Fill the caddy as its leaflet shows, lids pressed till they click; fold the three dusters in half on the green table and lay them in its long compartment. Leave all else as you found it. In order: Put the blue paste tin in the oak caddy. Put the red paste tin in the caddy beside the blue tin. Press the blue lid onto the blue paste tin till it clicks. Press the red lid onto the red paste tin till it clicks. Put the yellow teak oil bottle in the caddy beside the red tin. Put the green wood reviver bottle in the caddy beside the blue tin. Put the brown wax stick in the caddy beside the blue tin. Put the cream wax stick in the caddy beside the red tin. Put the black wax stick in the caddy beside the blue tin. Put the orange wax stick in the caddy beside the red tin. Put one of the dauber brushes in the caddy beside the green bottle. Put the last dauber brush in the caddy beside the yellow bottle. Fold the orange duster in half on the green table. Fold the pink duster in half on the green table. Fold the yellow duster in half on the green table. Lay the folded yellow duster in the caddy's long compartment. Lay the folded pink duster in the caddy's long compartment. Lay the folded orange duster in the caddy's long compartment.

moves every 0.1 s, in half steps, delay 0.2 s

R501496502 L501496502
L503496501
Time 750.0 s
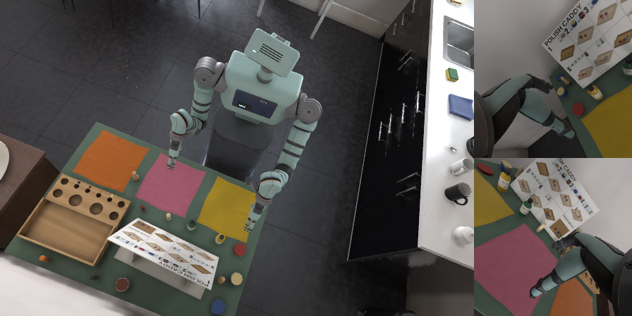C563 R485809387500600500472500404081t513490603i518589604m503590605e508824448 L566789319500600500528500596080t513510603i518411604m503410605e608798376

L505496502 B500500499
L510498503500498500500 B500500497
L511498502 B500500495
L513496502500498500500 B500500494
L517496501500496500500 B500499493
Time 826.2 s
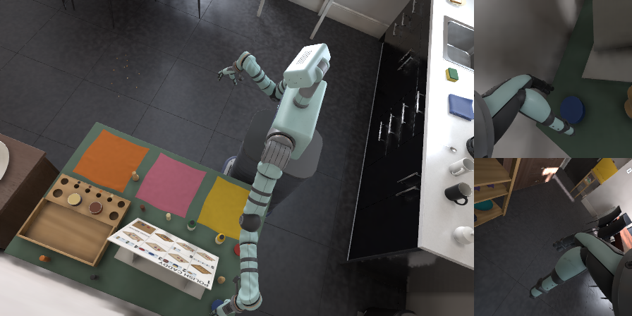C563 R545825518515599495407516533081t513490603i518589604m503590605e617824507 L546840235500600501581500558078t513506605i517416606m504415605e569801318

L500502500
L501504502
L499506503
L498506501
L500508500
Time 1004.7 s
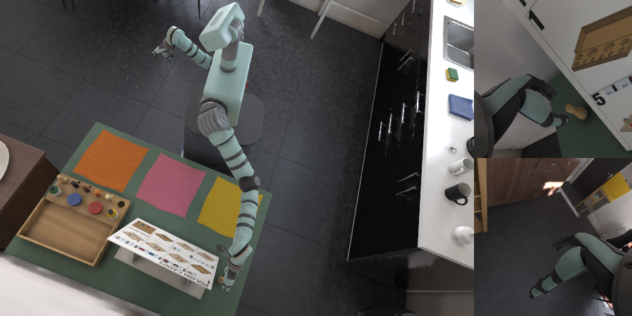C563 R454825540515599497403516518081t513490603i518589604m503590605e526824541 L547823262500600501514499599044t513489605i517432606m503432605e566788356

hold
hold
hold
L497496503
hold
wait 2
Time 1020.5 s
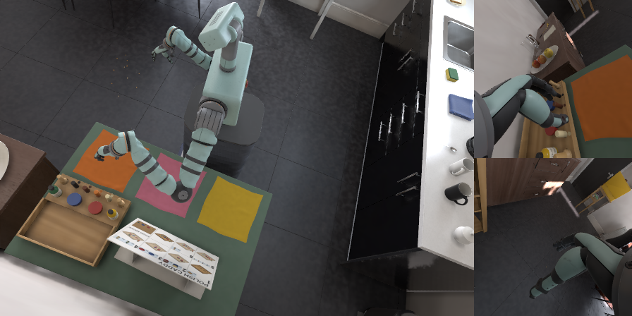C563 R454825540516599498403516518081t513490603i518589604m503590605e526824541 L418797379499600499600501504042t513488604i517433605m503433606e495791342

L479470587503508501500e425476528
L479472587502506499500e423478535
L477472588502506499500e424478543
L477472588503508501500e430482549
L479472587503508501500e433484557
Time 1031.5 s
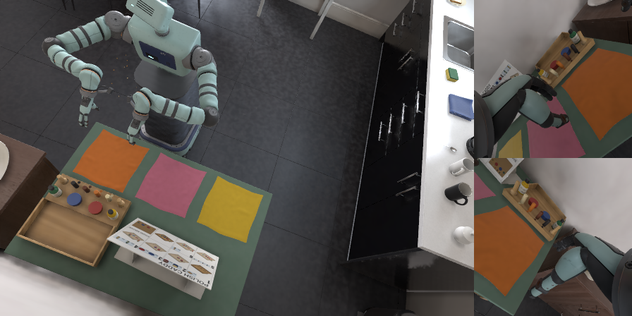C563 R388807428500600501465501406081t513490603i518589604m503590605e342780497 L439807408501600500535499594042t513488604i517433605m503433606e519781430

R502500506498500501500e493494498 L501500504498500501500e504492492
Re498492501 L501494504e502490499
L502492506
hold
hold
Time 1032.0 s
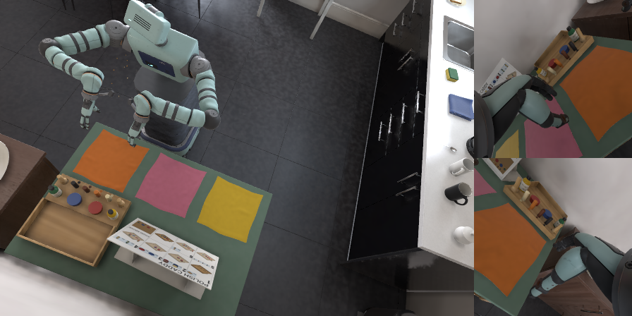C563 R388811428500600500465499406081t513490603i518589604m503590605e339780496 L439811408500600499535501594042t513488604i517433605m503433606e521780427

hold
R500508500 L500508500
R500522500e496510495 L500524500502500499500e500510494
R500540500502500499500e492518490 L500540500e500520487
R499552498e489534487 L499552498e501534483
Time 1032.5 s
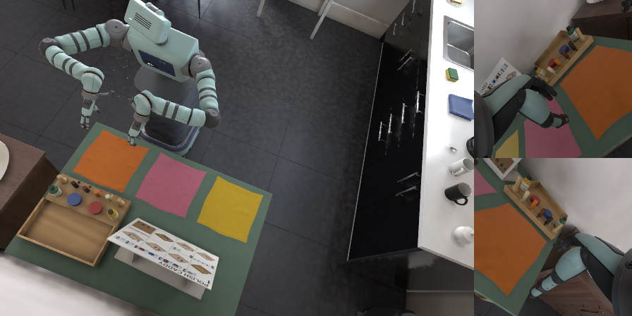C563 R389811428500600500465500406081t513490603i518589604m503590605e339781496 L439811409501600499535500594042t513488604i517433605m503433606e521781427

R499554496e489540487 L499554496e501538483
R502550499e491540486 L500548500502500499500e499538484
R501538504e492536488 L501538504e499534485
R502526506e492530488 L502528506e497530486
R502530506e493534486 L501530504e497534484
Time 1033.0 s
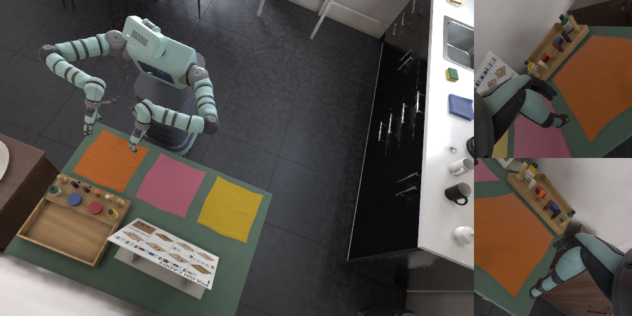C563 R388825427500600501465501406081t513490603i518589604m503590605e336789494 L439825408501600501535499594042t513488604i517433605m503433606e521789423

R501536502e491538486 L501536502500500500500e497536484
R503530501e494530487 L501530502498500501500e500530487
R502514506e495518491 L502514506e499518492
R503498508498500501500e497508497 L503496508498500501500e500508494
R502492506 L503492508e499502498
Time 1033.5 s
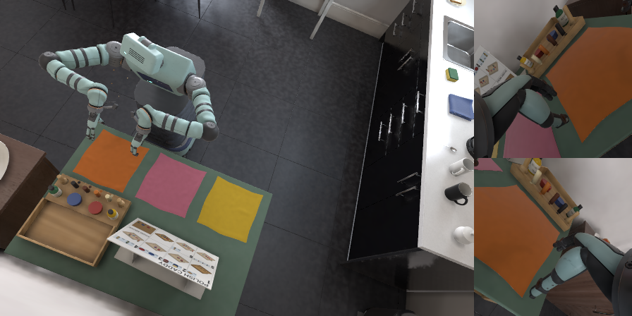C563 R388836427500600501465501406081t513490603i518589604m503590605e334797491 L439836408501600501535499594042t513488604i517433605m503433606e521797420

hold
hold
hold
R502504499t500502501i500498501m500498500 L500504500
R503506501t500507501i500493501m500492500 L501506502
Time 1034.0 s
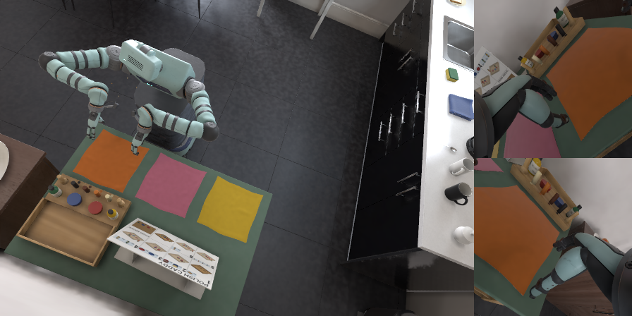C563 R389835428500600500465500407081t513490603i518589604m503590605e334796491 L439835409500600499535500594042t513488604i517433605m503433606e522796420

R504510505t500511501i500489501m500488500 L502510506
R504514507t500512500i500488500m500488500 L504514507
R504516507498500501500t500512500i500489500m500488500 L504516507498500501500
R504516507t500512500i500489500m500488500 L504518507
R504516507t500511500i500493500m500496500 L504516507
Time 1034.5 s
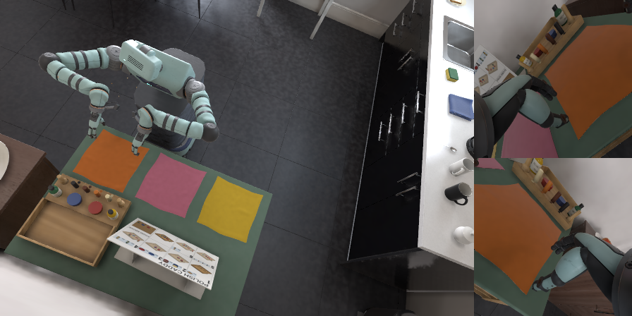C563 R389838429500600500465500406065t513500605i518578606m503578605e334797491 L440838410500600500535500594042t513488604i517433605m503433606e522797420

R506516506t500502500i500499500m500499500 L504516507
R504516507t500502500i500498500m500499500 L503516508501500502500
R504518505t501516498i500489499m500493499 L502516506
R504516505t500501500i500498500m500498500 L502516506
R503516503m500499500 L501516504
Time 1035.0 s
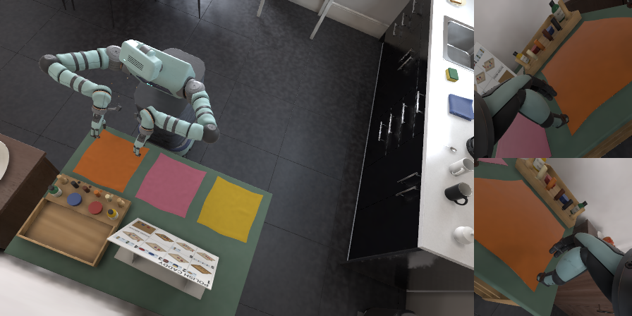C563 R390843430500600499464499407045t513511605i518568606m503570605e333799490 L440843411500600499535501594042t513488604i517433605m503433606e523800419

R501516504498500501500 L501516502
R501516502 L501516502
R501514502 L501514502
R501512502 L501512504
R501508502 L501508504
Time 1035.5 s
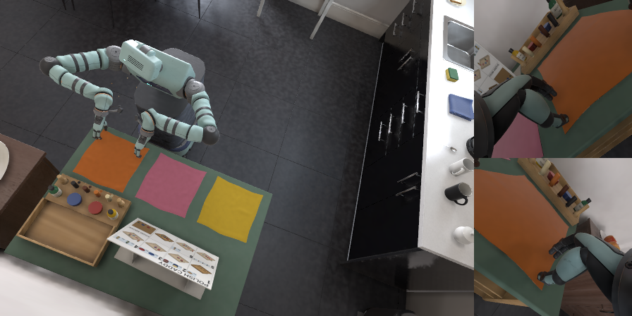C563 R391848431500600498465498407041t513513605i518566606m504567605e333802489 L441848411499600499535501594042t513488604i517433605m503433606e523803418

R501504502 L501504502498500501500
hold
hold
hold
R501500502 L501498502
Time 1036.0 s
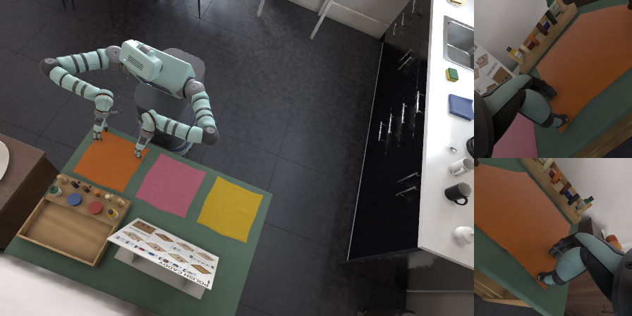C563 R391851431499600498465498407041t513513605i518566606m504567605e333804489 L441851412499600498535502594042t513488604i517433605m503433606e523804418

R501502502 L501500502
R501502502
R503502501 L501500502
R503504501
R501504502 L501500502
hold
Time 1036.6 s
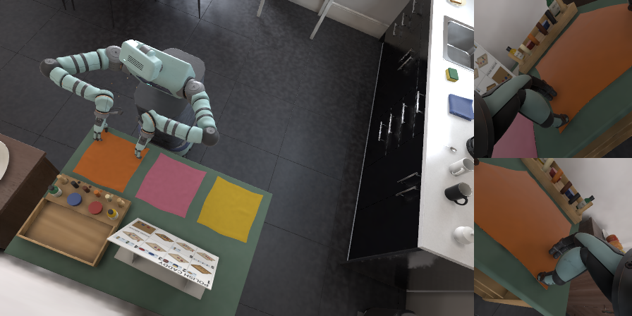C563 R391852430499600498465498406041t512512604i518566606m504567605e333804488 L441852412499600498535502594042t513488604i517433605m503433606e523804418

Rt501499500 L500500500
L500500500
Rt501499500 L501500502
R501502502 L501500502
hold
hold
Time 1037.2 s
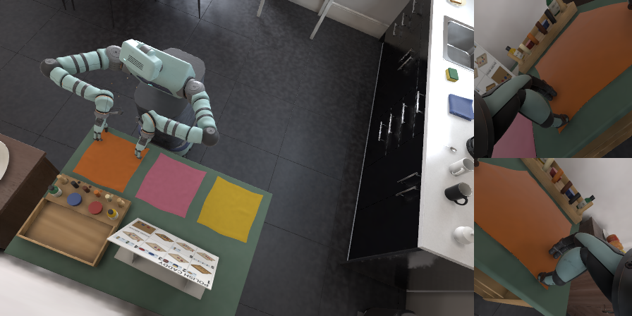C563 R391852431500600499465498407041t512513604i518566606m504567605e333804488 L441852412499600498535502594042t513488604i517433605m503433605e523805418

Rt501498501 Lt499500501
hold
L501502502
R501504502
hold
Rt501498500 L500502500
R501502502 Lt499501500
Rt502497500
Lt500500499
Lt500500499
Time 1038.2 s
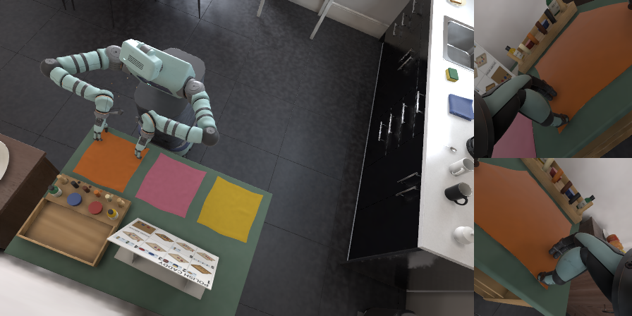C563 R391852431500600499465499407041t513513605i518566606m504567605e333805488 L441852412499600499535501594042t513488605i517433605m503433605e523805418

hold
Rt500504500i500495500m500495500 Lt500495500i500505500m500505500
hold
R501504502t500505500i500494500m500495500 Li500505500m500505500
Ri500494500m500495500 Lt500495500i500505500m500506500
R500502500i500494500m500495500 Lt500495500i500505500m500506500
Rt500505500i500494500m500495500 L500504500i500505500m500506500
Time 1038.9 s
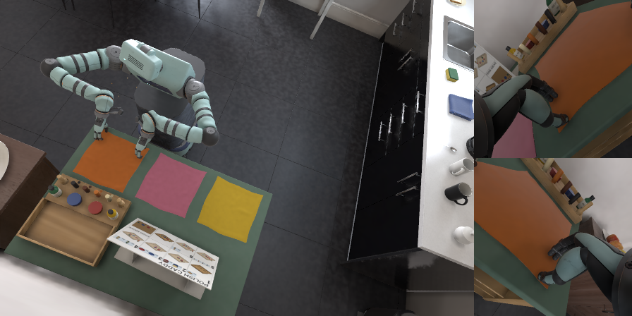C563 R391852431500600498465498406035t513514604i518561606m504562605e333805488 L441852412499600498535502594036t513487604i517439605m503438605e523805418

R500504500i500494500m500495500 Lt500499500i500505500m500506500
Rt500506500i500494500m500495500 Li500505500m500506500
Rt500501500i500494500m500495500 Li500505500m500501499
Ri500494500m500495500 L501504502i500505500
Ri500493500m500494500 Li500505500
